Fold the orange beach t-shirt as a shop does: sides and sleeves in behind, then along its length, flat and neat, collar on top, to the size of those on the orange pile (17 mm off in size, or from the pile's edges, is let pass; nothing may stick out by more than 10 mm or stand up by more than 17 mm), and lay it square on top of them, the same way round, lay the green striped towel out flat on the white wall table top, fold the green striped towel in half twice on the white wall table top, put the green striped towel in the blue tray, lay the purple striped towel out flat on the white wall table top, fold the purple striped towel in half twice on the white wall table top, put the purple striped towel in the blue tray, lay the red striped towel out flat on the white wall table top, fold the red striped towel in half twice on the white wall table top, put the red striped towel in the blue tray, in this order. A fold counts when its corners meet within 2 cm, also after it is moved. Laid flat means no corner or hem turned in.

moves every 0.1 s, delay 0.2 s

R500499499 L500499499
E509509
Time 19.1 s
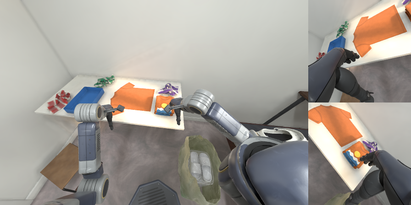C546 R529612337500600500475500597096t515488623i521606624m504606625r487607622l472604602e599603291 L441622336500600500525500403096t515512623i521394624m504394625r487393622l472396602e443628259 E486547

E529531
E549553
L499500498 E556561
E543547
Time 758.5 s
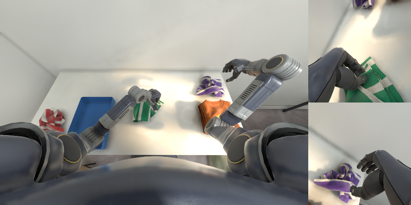C562 R602607352500599514501486599047t515516624i521577626m504577625r488578622l473580609e575619280 L503657337501600501428501431003t516465625i520447626m504447627r488453622l472451609e427623268 E500562

L497489497501500499500e496499499
L497491498501500499500e498500498
L498494498501500499500e499500498
L499496498e499500500
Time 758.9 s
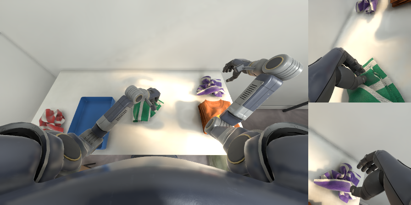C562 R602607352500599515501485599047t515516624i521577626m504577625r488578622l473580609e575619280 L502651336503600503428505431003t516465625i520447626m504447628r488453622l472451609e426624267 E500562

Le499500501
hold
hold
L498496498501500499500
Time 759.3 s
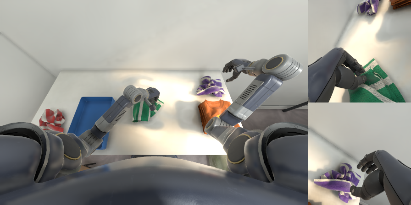C562 R602607352500599514501486599047t515516624i521577626m504577625r488578622l473580609e575619280 L502650336504600504428506431003t516465625i520447626m504447628r488453622l472451609e426624266 E500562

L497492497
L495487495502500498500
L493484494503500497500
L492482493503500497500
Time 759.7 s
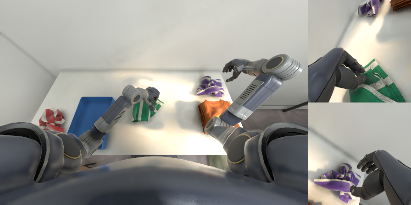C562 R602607352500599514501486599047t515516624i521577626m504577625r488578622l473580609e575619280 L501647335505600505428508431003t516465625i520446626m504447628r488453622l472451609e426624265 E500562

L491480492503500497500
L490480491503500497500
L489481491503499497500e501502486
L488482491503499497500
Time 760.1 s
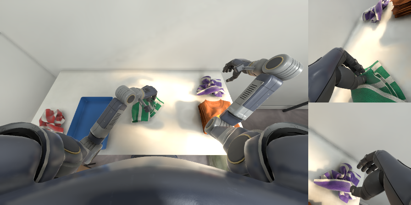C562 R602607352500599514501486599047t515516624i521577626m504577625r488578622l473580609e575619280 L498639332510599510429514432003t516464625i520446627m504447628r488453622l472451609e427625259 E500562

L487482491503499497500
L487484491502499497500
L488486491502498497500
L490490492
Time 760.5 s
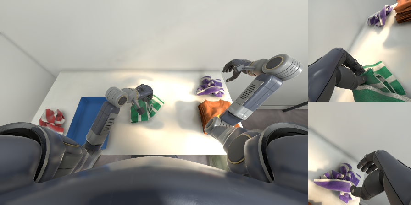C562 R602607352500599514501486599047t515516624i521577626m504577625r488578622l473580609e575619280 L493631329515598515431521431003t516464625i520446627m504447628r488453622l472451609e428627252 E500562

L493493494501499499500
L496497497
hold
hold
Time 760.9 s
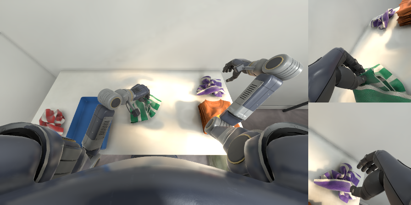C562 R602607353500599514501486599047t515516624i521577626m504577625r488578622l473580609e575619280 L490627327517597517433524430003t516464625i520446627m504447628r488453622l472451609e428627247 E500562

hold
hold
hold
hold
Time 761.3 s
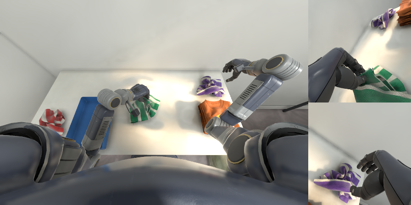C562 R602607353500599514501486599047t515516624i521577626m504577625r488578622l473580609e575619280 L489627327517597517433524430003t516464625i520446627m504447628r488453622l472451609e428627247 E500562

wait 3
L497501500500501500500
L494503501499502501500
L490506502498504502500
L488509504498505503500
L487510505497505503500
L487512505497506503500
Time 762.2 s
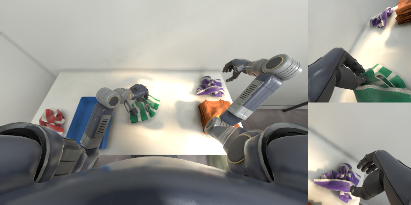C562 R602607353500599514501486599047t515516624i521577626m504577625r488578622l473580609e575619280 L487629328516598515430522432003t516464625i520446627m504447628r488453622l472451609e426626248 E500562

L487513506497507504500
L487513506497508504500
L488513506497508504500
L489513506497508504500i500515494
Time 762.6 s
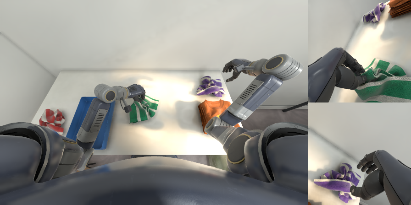C562 R602607353500599514501486599047t515516624i521577626m504577625r488578622l473580609e575619280 L482634330511599509423515438003t516464625i520446627m504447627r488453622l472451609e419624253 E500562

L490513506498508504500
L491512505498507504500
L493509503499505503500i497514495
L496507502499504502500
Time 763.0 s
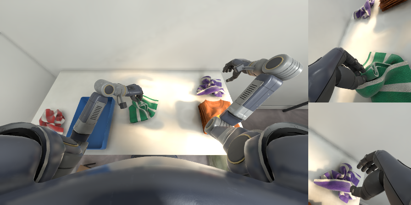C562 R602607352500599514501486599047t515516624i521577626m504577625r488578622l473580609e576619280 L477640333506600504415507448002t517465625i523447626m504448627r488453622l472451609e413620259 E500562

hold
L499500500t500478492m500509496
hold
L499500499
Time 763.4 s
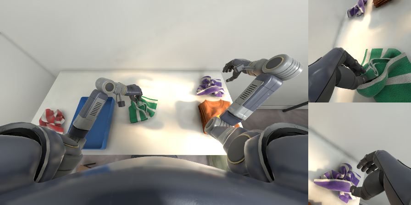C562 R602607352500599514501486599047t515516624i521577626m504577625r488578622l473580609e576619280 L475643334503600501412503453002t517465625i522448626m504448627r488453622l472451609e411618262 E500562

hold
Li498514495
Li498513495
Lt499487495i499505498m501500498r499493501l498493501
Lt498504498i499488501m501490498r499480502l498484501
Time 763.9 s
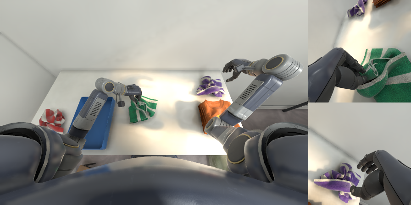C562 R602607352500599514501486599047t515516624i521577626m504577625r488578622l473580609e575619280 L474643334503600502412504453002t517466626i522448626m503449627r488453622l472451609e411618261 E500562

Lt498515499i499479500m501479500r499471501l499475500
Lt498518499i499477499m501478499r500480499l501481499
Lt499513500i500484498r501490498
Lt500505500i500493499m500494499r501497499l502494499
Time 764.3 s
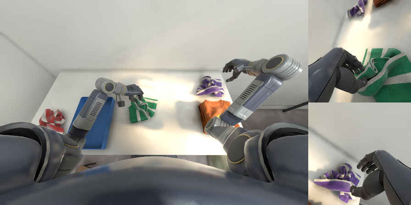C562 R602607352500599514501486599047t515516624i521577626m504577625r488578622l473580609e576619280 L475643334503600502412504453026t515475624i521434626m504433626r486429623l470430610e411618261 E500562

Li500499500
hold
Lr500499500
hold
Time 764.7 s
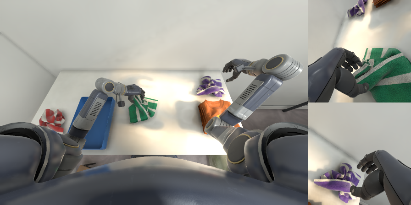C562 R602607352500599514501486599047t515516624i521577626m504577625r488578622l473580609e575619280 L474643334503600502412504453045t515483624i521423625m504424625r487424622l472422609e411618261 E500562

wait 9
L500497497500503501500t500498500i500501500r500506500l500506500
L501494496500506501500t501493500i500504500m500501500
L502492495499509502500t500497500m500503500r500503500l500503500
L503490493499511503500t500496500m500502500r500503500l500502500
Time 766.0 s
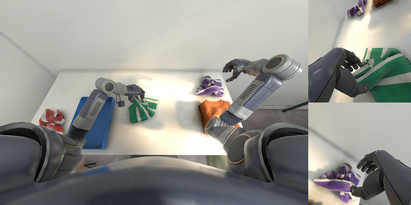C562 R602607352500599514501486599047t515516624i521577626m504577625r488578622l473580609e575619280 L474643334503600501411503454044t515483624i521424626m504424625r487424622l472423609e411618262 E500562

L503489492499513503500t500490498i500506499m500504499r500504500l500503500
L503488491499515503500t500498500i500502500m500501500r500502500l500502500
L504490491499515504500t500502500i500499500m500502500r500497500l500498500
L504493491499515504500t500505501l500497500
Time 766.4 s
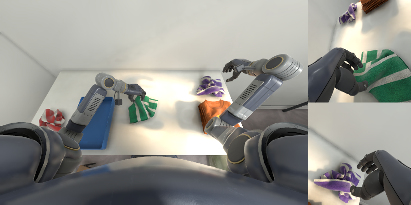C562 R602607352500599514501486599047t515516624i521577626m504577625r488578622l473580609e576619280 L476639332499600500405499469033t515476624i521429625m504426625r487430622l472428609e408614268 E500562

L504496491499515504500
L504499490500515504500
L505500490500515504500
L504501490500515504500
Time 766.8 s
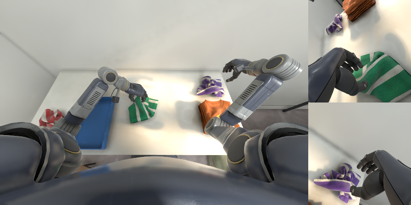C562 R602607352500599514501486599047t515516624i521577626m504577625r488578622l473580609e576619280 L477636328493600500401493492034t515478624i521428625m504428625r487428622l472426609e406609276 E500562

L505501490500515503500e500491514
L505502490500515503500
L505502490501515504500
L505502490501515504500
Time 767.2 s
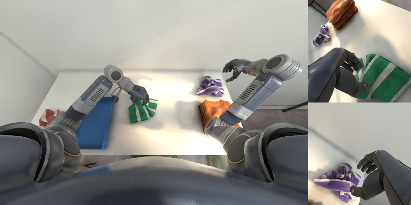C562 R602607352500599514501486599047t515516624i521577626m504577625r488578622l473580609e575619280 L479636324487599502402487515035t515478624i521428625m504428625r487427622l472426609e406606282 E500562

L505503489501515503500
L504503490501515503500
L504503490502515504500
L505504490502515503500
